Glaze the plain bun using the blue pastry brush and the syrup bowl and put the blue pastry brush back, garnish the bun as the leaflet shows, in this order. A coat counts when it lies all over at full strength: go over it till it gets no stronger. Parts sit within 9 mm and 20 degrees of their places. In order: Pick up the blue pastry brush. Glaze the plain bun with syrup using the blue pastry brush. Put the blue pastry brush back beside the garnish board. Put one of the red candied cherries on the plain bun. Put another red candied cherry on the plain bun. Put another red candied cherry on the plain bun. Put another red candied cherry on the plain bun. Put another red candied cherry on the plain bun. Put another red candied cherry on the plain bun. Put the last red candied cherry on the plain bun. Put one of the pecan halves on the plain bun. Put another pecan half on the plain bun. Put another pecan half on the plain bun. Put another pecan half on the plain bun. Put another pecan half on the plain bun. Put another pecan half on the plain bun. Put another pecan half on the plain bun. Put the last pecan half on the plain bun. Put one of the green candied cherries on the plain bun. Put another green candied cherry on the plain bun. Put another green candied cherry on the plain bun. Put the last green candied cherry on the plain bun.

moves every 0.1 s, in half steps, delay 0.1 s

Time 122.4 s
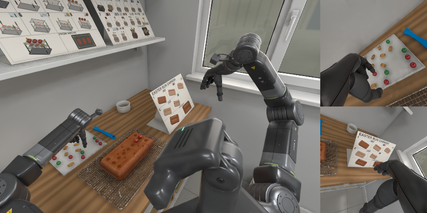C531 R553575399500600500462500593096t515488623i521606624m504606625r487607622l472604602e616583371 L397644390501600500585499447027t515482624i515424625m507456574r490460566l478461560e400602299

L495570498
L501544497
L504518498
hold
hold
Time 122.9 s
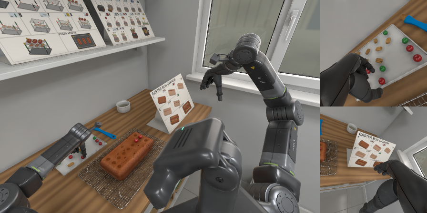C531 R552575399500600500462500593096t515488623i521606624m504606625r487607622l472604602e616583371 L394659390500600500585500447027t515482624i515424625m507456574r490460566l478461560e398609298

hold
hold
hold
L502498499
hold
